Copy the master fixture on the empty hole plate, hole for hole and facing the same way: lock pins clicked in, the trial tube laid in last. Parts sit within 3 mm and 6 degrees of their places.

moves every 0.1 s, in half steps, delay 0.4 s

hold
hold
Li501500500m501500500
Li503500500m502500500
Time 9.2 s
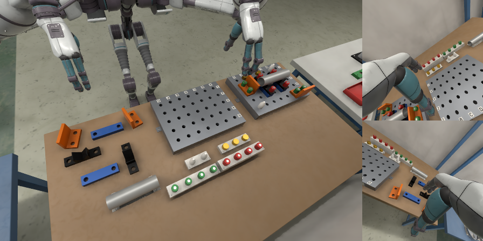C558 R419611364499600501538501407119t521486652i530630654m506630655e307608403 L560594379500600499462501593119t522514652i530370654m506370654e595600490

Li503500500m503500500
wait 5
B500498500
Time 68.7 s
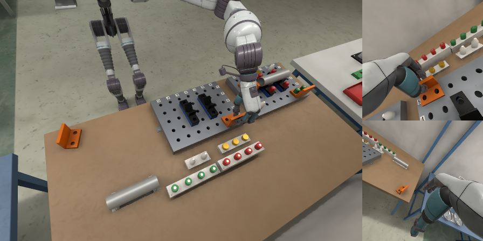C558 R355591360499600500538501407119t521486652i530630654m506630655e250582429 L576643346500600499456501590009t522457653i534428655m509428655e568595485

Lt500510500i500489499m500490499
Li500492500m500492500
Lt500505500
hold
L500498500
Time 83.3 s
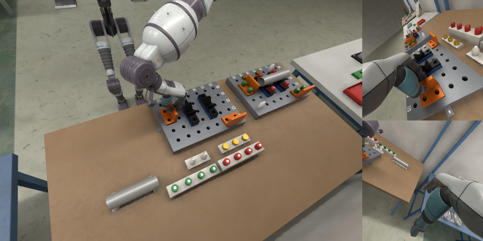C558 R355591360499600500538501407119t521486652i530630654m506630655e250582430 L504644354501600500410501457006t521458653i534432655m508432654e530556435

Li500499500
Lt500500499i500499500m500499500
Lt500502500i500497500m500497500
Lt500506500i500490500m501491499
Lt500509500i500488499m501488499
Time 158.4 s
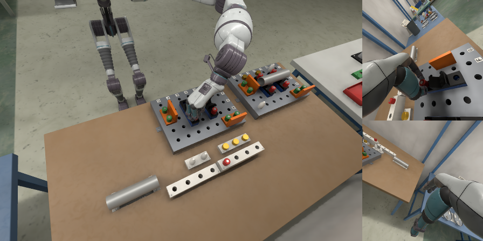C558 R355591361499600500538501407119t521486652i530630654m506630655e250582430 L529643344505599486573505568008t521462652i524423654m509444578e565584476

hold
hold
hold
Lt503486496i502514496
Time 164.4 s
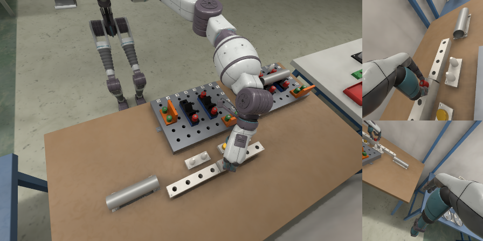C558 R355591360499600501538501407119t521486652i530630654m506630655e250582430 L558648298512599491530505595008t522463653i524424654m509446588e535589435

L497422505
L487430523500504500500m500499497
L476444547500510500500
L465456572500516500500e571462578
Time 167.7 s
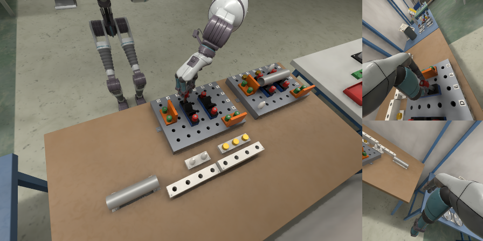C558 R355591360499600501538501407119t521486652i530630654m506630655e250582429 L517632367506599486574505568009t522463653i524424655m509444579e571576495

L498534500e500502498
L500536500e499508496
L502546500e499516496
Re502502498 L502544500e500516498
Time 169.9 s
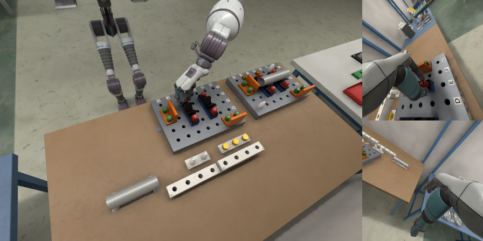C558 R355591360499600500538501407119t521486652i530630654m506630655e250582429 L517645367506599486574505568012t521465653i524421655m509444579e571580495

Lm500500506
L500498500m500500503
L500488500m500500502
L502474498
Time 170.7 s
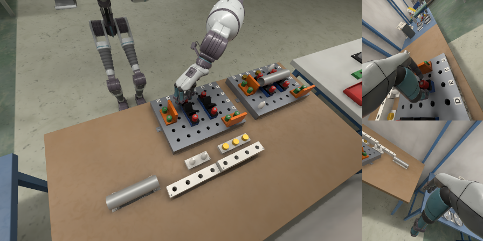C558 R355591360499600501538501407119t521486652i530630654m506630655e250582429 L517644367506599486574505568024t521472653i522411655m509446592e571580495

L590476453502488500500
L597486449500486500500
L599492447500486498500e492500473
L597494447500486498500e489494468
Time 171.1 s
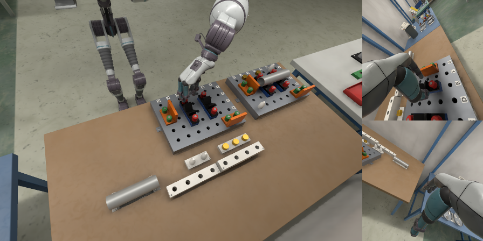C558 R355591360499600501538501407119t521486652i530630654m506630655e250582430 L522633364507599486572505570024t521472653i522411655m509446592e571577495

Re502504498 L597494447500486498500
L599492447498484498500
L599500449500484498500
L595500448500486498500e478500450
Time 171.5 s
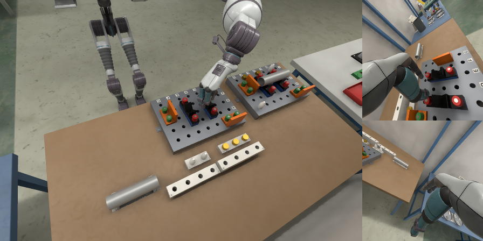C558 R355591360499600500538501407119t521486652i530630654m506630655e250582430 L542629354507599488565505576024t521472653i522411655m509446592e569577489

L584514454500488498500e477502446
L575530458499488496500
L568554464499490496500
L560572468499492496500
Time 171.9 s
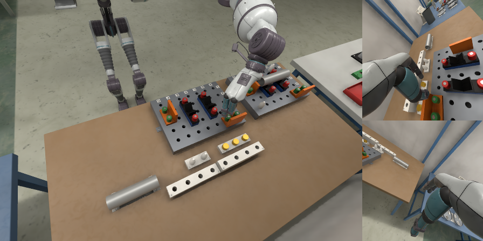C558 R355591360499600500538501407119t521486652i530630654m506630655e250582430 L563628344508599489556505582024t521472653i522411655m509446592e566578480

L551578472500492498500
L540572477498492498500
L526564486e487528478
L511558493
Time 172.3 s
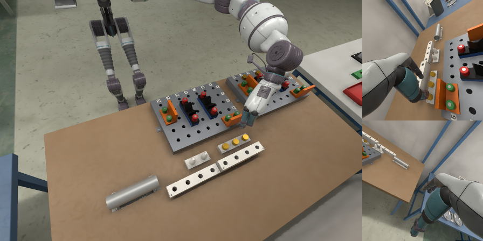C558 R355591360499600500538501407119t521486652i530630654m506630655e250582430 L579634335509599490550504587024t521472653i522411655m509446592e561581469

L503548497
L500538500
L500526500
L498518500
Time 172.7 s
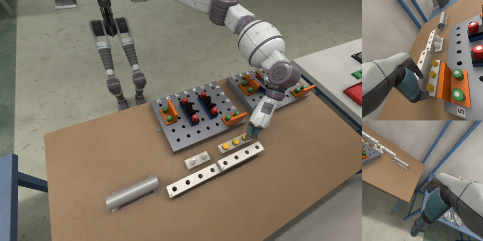C558 R355591360499600500538501407119t521486652i530630654m506630655e250582430 L588649331510599490546505589024t521472653i522411655m509446592e557589461

hold
hold
hold
Lt500497500i500504500
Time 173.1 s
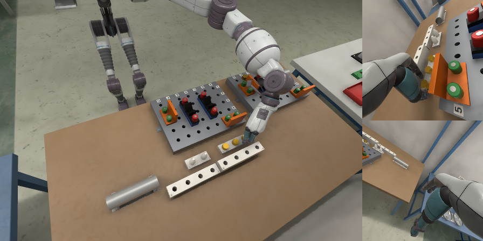C558 R355591360499600500538501407119t521486652i530630654m506630655e250582429 L589657330511599489546505589024t521472653i522411655m509446592e556593460

Lt500496500i500505500
Lt500496500i501505500
Lt500497500i501505500
Lt500497500i501505500
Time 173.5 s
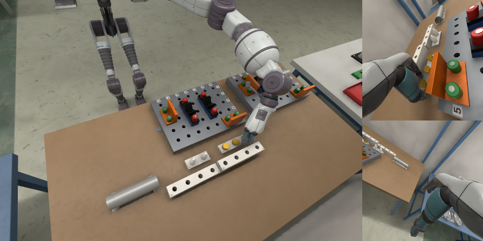C558 R355591360499600500538501407119t521486652i530630654m506630655e250582429 L588658330511599489546505589023t521472653i522411655m509446592e556594460

Lt500497500i500505500
Lt500497500i500505500
Lt500497500i499500500
Lt500498500i501503499
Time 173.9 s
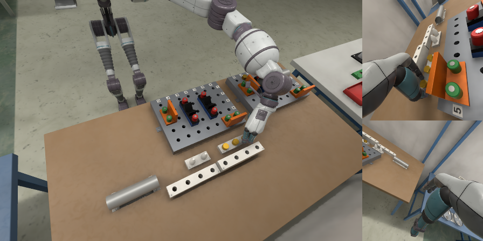C558 R355591360499600501538501407119t521486652i530630654m506630655e250582429 L589658330511599489546505589016t522468653i523417655m509446592e556594460

Lt501492498i502510497m500500498
Lt501486496i503517495m500501496
Lt501484496i502517495
L500494500t501483496i502517495m500500496
L500486500m500500496
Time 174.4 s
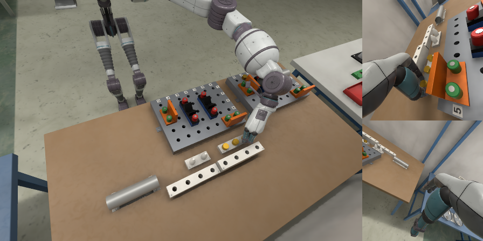C558 R355591360499600500538501407119t521486652i530630654m506630655e250582429 L588658330511599489546505589012t522465653i523420655m509446592e556594460

L500468502m500500496
L499446504m500500496
L494424518e520456524
L486410536t502484495m500500496e532444550
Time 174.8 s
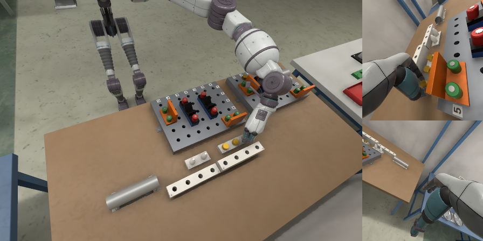C558 R355591360499600501538501407119t521486652i530630654m506630655e250582429 L588658330511599489546505589010t522465653i523423654m509446588e556594460

L480404550e537444565
L478406556e535454572
L476418559m500499498e531462573
L475438561e528468570
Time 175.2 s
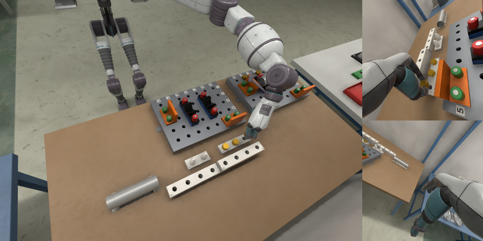C558 R355591360499600501538501407119t521486652i530630654m506630655e250582430 L588648331511599489546505589010t521464653i523422655m509446583e558588463

L472468568e527480576
L467500581e529494592
L462526593
L459536600
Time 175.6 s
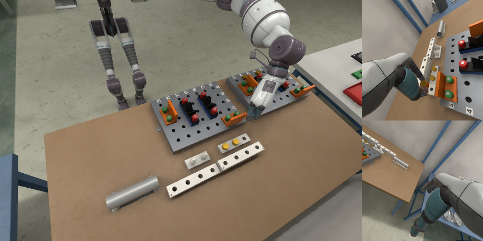C558 R355591360500600501538501407119t521486652i530630654m506630655e250582430 L583629343511599489546505589010t522464653i523422655m509446580e565578478

L459542600
L460544597e514514599
L461548589e509512586
L465548580e505514577
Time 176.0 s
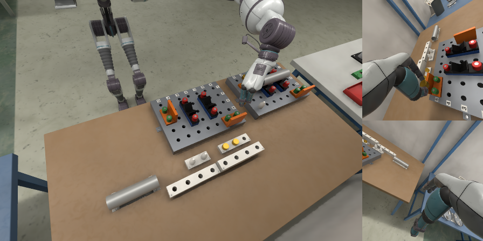C558 R355591360500600501538501407119t521486652i530630654m506630655e250582430 L576627359511599489545505589010t522464653i523422655m509445579e571576497

L473548563e503514557
L482544545
L490538527
L496528511502500502500
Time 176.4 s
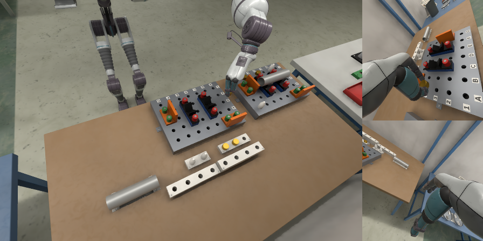C558 R355591360500600501538501407119t521486652i530630654m506630655e250582430 L567636378511599489546505589010t522464653i523422655m509445579e574579518

L498516500
hold
hold
hold
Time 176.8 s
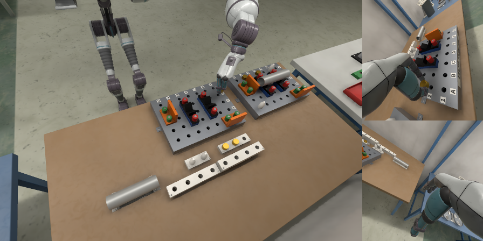C558 R355591360499600500538501407119t521486652i530630654m506630655e250583429 L563646389511599489546505589010t522464653i523422655m509445579e574582528

L500502500
L500506498
L500508498498500498500
L500510498
L500510500
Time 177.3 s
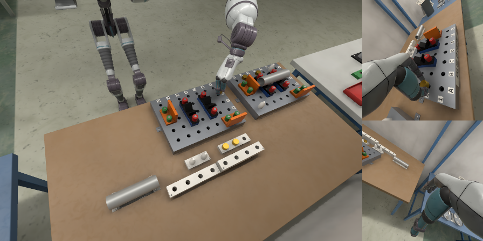C558 R355591360499600501538501407119t521486652i530630654m506630655e250583429 L562648389510599490546504589010t522464653i523422655m509445579e574583527

L500510500
L500512500
L500512500
L500512500
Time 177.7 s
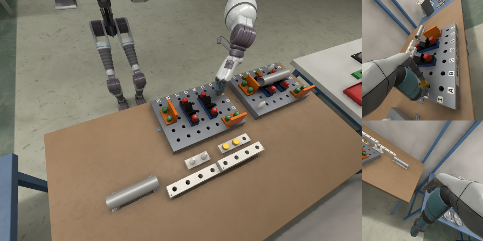C558 R355591360499600501538501407119t521486652i530630654m506630655e250583429 L562650388511599489546505589010t522464653i523422655m509445579e574583527

L500508500
hold
hold
L500504500t502485496i502514496m500499500
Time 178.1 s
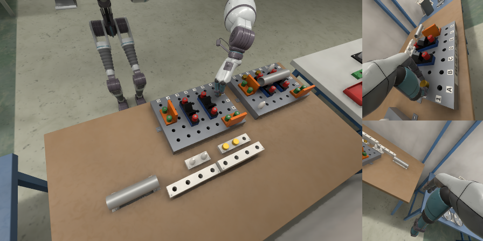C558 R355591360499600501538501407119t521486652i530630654m506630655e250583429 L562652388511599489546505589010t522464653i523422655m509445579e575584527

Lt501493498i501507498
Lt500501500i500499500m500501500
Lm500501500
hold
Lt500501500i500499500
Lt500502500i500498500
Lt500506500i499493500m500500502
Lt500510501i499491500m500500507
Lt500510501m500500510
Lt501509501m500501509
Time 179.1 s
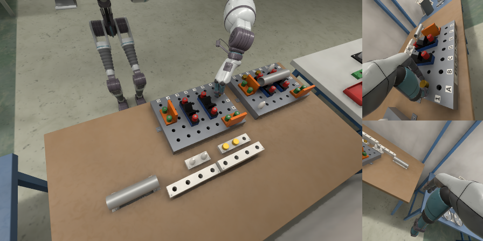C558 R355591360499600500538501407119t521486652i530630654m506630655e250583429 L562653389511599489546505589013t521466653i523420655m509445579e575584527

Lm500500506
Lt501505500m500500504
L502494500
L502482500t501503500
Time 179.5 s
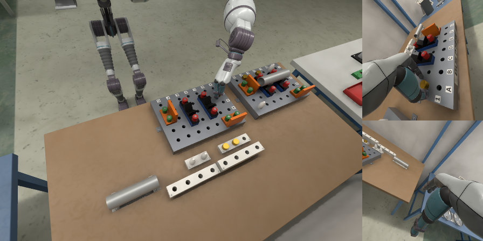C558 R355591360499600500538501407119t521486652i530630654m506630655e250583429 L562653388511599489546505589025t521474653i522411655m509446587e575584527

L502462491500500502500t500498500
L505446476t500495500
L510438446500500502500t500494500e499476451
L517442420503500503500
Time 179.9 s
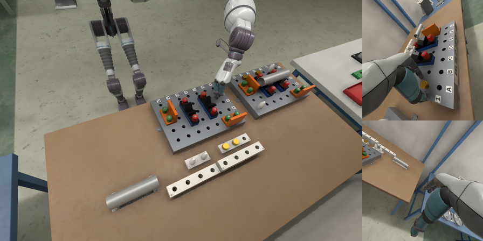C558 R355591360499600501538501407119t521486652i530630654m506630655e250583429 L563652388511599489546505589030t522479653i522411655m509446592e575584527

L519448403503500505500
L520456399503500505500
L522458397503500505500e481484387
L522462397503500503500e474484385
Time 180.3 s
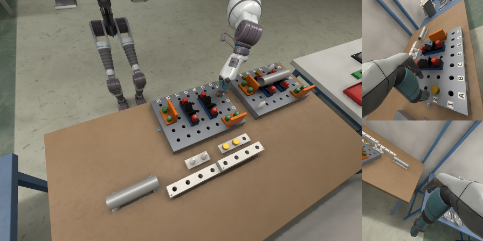C558 R355591361499600500538501407119t521486652i530630654m506630655e250582429 L564641381509599489546505589025t522474653i522411655m509446593e574581522

L521472395503500503500e467490380
Re498496502 L520484397503500503500e459498380
L519504403503500503500e454506389
L519518414500500502500e454514396
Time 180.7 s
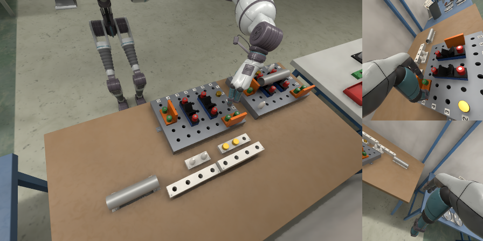C558 R355591360499600500538501407119t521486652i530630654m506630655e250582429 L569631360504600492546505589024t522473653i522411655m509446593e572578500

L517546429500500502500e455526410
L513568440
L511578448500498500500
L511580457502498500500
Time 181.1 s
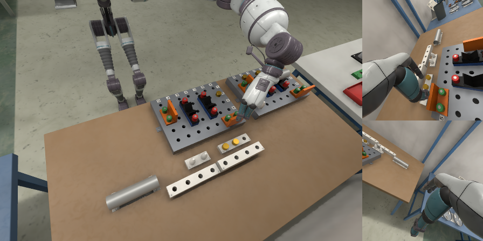C558 R355591360499600501538501407119t521486652i530630654m506630655e250582429 L573629339500600495546504589024t522473653i522411655m509446593e564577475

L508572472
L503564485
L503552497
L502542502498500500500
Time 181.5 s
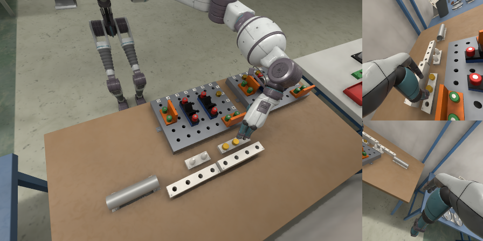C558 R355591360499600500538501407119t521486652i530630654m506630655e250582429 L576642327498600496546505589024t522473653i522411655m509446593e554585457

L502530502e498510500
L500520500
L500506498
L500504500
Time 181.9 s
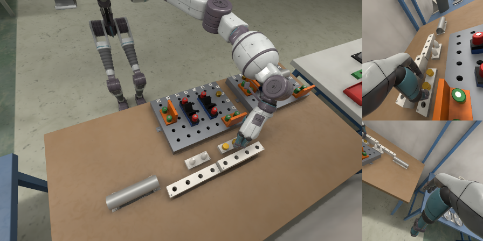C558 R355591360499600500538501407119t521486652i530630654m506630655e250582429 L576654324499600496546504589024t522473653i522411655m509446593e548593449

hold
hold
Li500501500
Lt499497500i500504500
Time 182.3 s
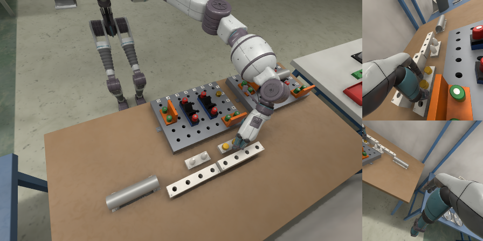C558 R355591360499600501538501407119t521486652i530630654m506630655e250582430 L576658324498600496546505589024t522473653i522411655m509446593e548594449

Lt499496500i500505500
Lt500496500i501505500
Lt500496500i501505500
Lt500496500i500505500
Lt500496500i500505500
Lt500496500i500505500
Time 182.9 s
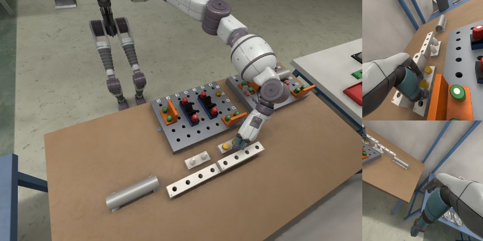C558 R355591360499600501538501407119t521486652i530630654m506630655e250582430 L577658324498600496546505589020t521471653i522414655m509446593e548594449

Lt500496500i500501500
Lt500496499i501505499
Lt501490497i502512496m500500497
Lt501484495i503518494m500501496
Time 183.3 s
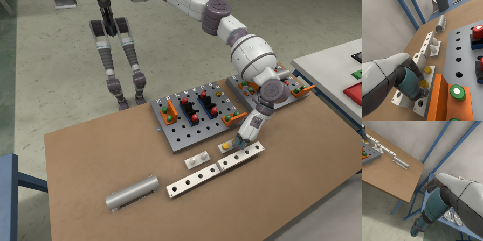C558 R355591360499600500538501407119t521486652i530630654m506630655e250582430 L577658324498600496546505589013t521466653i523420655m509446593e548594449

Lm500500496
L500494500t502483495m500500496
L500484500m500500496
L498466502m500500496
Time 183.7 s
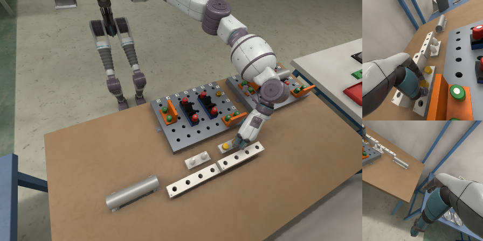C558 R355591360499600501538501407119t521486652i530630654m506630655e250582430 L577658324498600496546505589010t522465653i524422655m509446591e548594449

L497448505
L489430515m500500496
L477418526502502500500e533452548
L469412536500504500500m500500497e540446559
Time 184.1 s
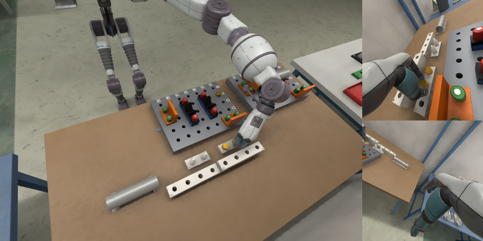C558 R355591360499600501538501407119t521486652i530630654m506630655e250582430 L577656324498600496546505589009t521464653i524422654m509446586e548594449

L464412541500504500500m500499498e538452559
L460428548500504500500e537458565
L453448554500506502500m500498498
L447468565500506502500
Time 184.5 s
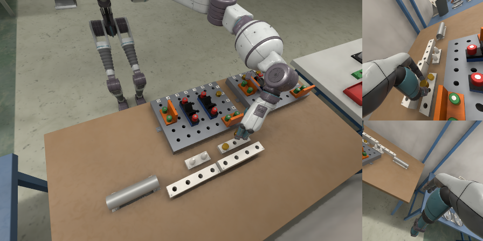C558 R355591360499600501538501407119t521486652i530630654m506630655e250582430 L573641328499600496546504589010t521464653i524422654m509446581e553587455

L439482573500506502500e537486582
L432488579500508502500e533486583
L428490582503508503500e528490578
L430494581503508503500e524494570
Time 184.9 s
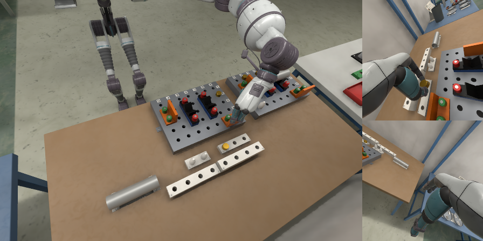C558 R355591360500600501538501407119t521486652i530630654m506630655e250581430 L564628338499600495549504587010t521464653i524422654m509444579e561578469

L430500581502508502500e522498571
L432510579500508502500e517504568
L433520577500506502500e514508562
L438540571503506503500e512514555
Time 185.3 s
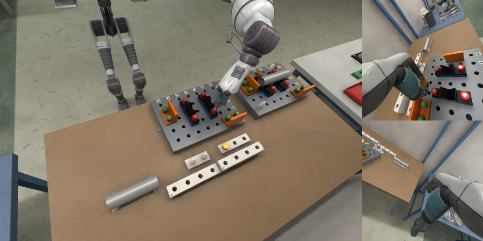C558 R355591360500600501538501407119t521486652i530630654m506630655e250582430 L550626354499600496553504585011t521464653i524422654m509444578e568575486

L443552564503506503500e511516547
Re502500498 L451560556500506502500
L459560546
L471552533500504502500
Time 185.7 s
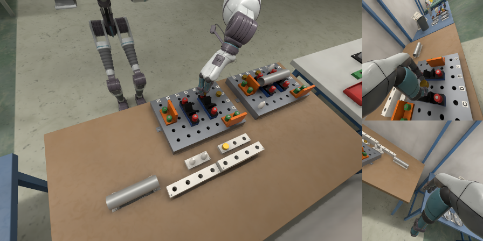C558 R355591360500600501538501407119t521486652i530630654m506630655e250582430 L535629371499600496557504582011t521464653i524422654m509444578e572575501

L481548525
L491532512
L497522505
L498510500
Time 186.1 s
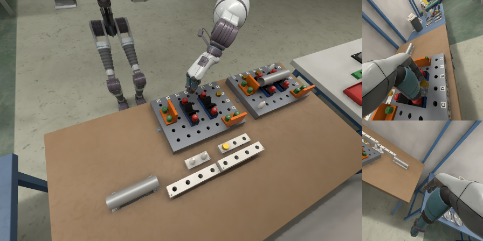C558 R355591360499600501538501407119t521486652i530630654m506630655e250582430 L525641381498600496560504580011t521464653i524422654m509444578e573578510

L500504498
hold
hold
hold
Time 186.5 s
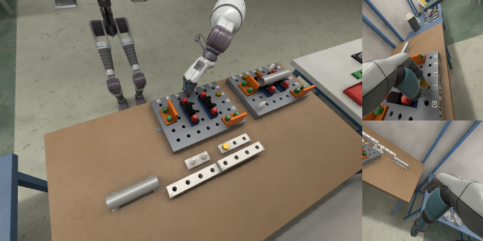C558 R355591360499600501538501407119t521486652i530630654m506630655e250582430 L524648384497600497560504580011t521464653i524422654m509444578e574581512

L500500500
L500504500
L500508500
L500510500
L500512500
L500512500
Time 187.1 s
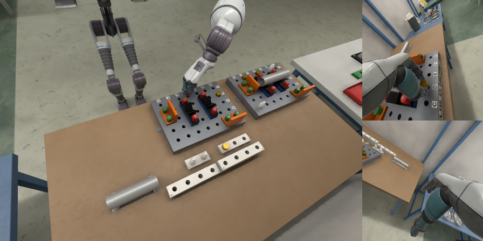C558 R355591360499600501538501407119t521486652i530630654m506630655e250582430 L524648384497600497560504580011t521464653i524422654m509444578e574581511

L500512500
L500510500
L500510500
L500506500
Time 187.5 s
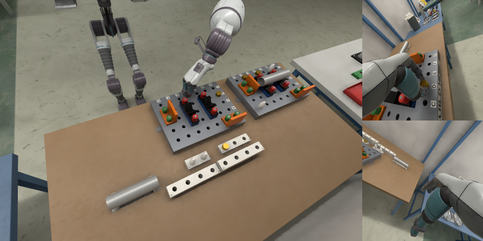C558 R355591360499600501538501407119t521486652i530630654m506630655e250582430 L524650384497600497560504580011t521464653i524422654m509444578e574582511

hold
hold
Lt502491498i501509498
Lt500499500i500501500
